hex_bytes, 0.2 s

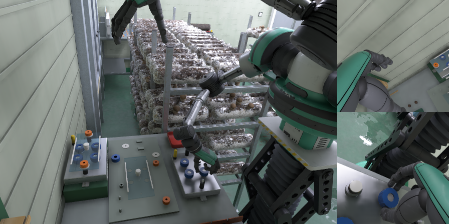R 194 664 710, 1 100 -1, 100 -1 1, 41, tips 15 19 125, 24 75 125, 7 75 125, -10 41 66, -22 39 59. L -58 115 578, 0 100 0, 98 0 22, 96, tips 15 12 123, 21 -106 124, 4 -106 125, -13 -107 122, -28 -104 102. Base. Camera 720, 3 48 87, 100 -6 0

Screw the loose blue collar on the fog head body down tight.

8058008107FF7FB81DAFE80184B80080078C8008007BF801800800800800800800800800800800800800000800800800800800800800800800800800800800800800800800800
